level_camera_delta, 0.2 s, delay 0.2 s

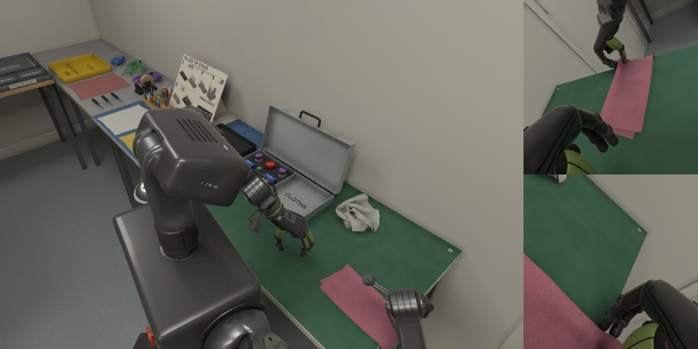R 370 914 514, 0 100 -1, 71 0 71, 18, tips 15 31 124, 24 64 126, 7 64 125, -10 41 61, -21 39 56. L 71 803 664, 0 100 0, -97 0 23, 50, tips 15 -15 124, 24 -79 125, 6 -79 125, -10 -40 66, -22 -39 60. Base. Camera 937, -1 62 79, 100 2 0

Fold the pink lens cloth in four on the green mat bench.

R501499501500500500518t500490500i500508500m500508500r500500503l500500504 L500500500500500500499t500501500i500500500m500500500r500500499l500500500 B500500500
